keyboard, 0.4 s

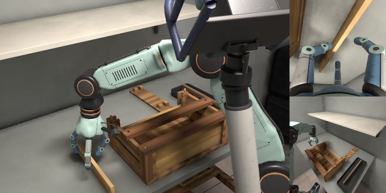R -203 617 756, -12 99 -7, -83 -14 -54, 75, tips 0 -27 146, 47 28 147, -47 27 147. Base. Camera 687, -2 48 88, 100 4 0

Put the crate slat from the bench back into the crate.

> d3 f30 w6 q1
